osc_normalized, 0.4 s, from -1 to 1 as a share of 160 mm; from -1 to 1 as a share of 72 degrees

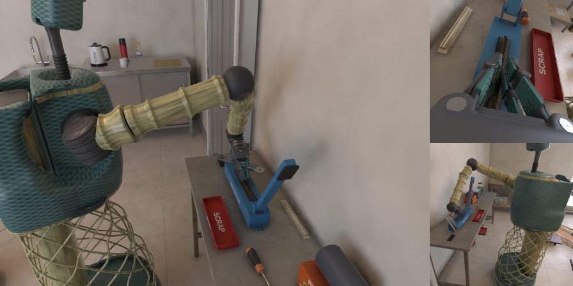R 674 -258 113, -23 -78 -58, -95 30 -2, 11. Base. Camera 15 -1159 884, 43 77 -47, 87 -49 0

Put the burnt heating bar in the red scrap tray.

[-0.042, -0.019, 0.175, 0.000, 0.000, 0.000, 0.99, 0.000, 0.000, 0.000]
